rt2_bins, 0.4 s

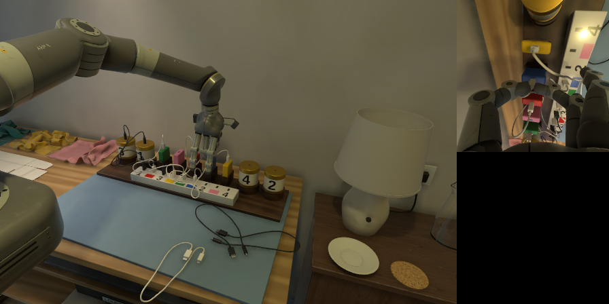R 800 -41 144, 13 2 -99, -99 -1 -13, 5, tips 0 -17 159, 30 98 174, 0 12 160, -30 98 174. Base. Camera -74 -423 627, 84 30 -45, 35 -93 4

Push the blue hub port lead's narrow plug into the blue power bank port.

0 128 119 142 128 128 128 214 128 112 134 128 142 118 128 151 138 128 143 118 128 128 128
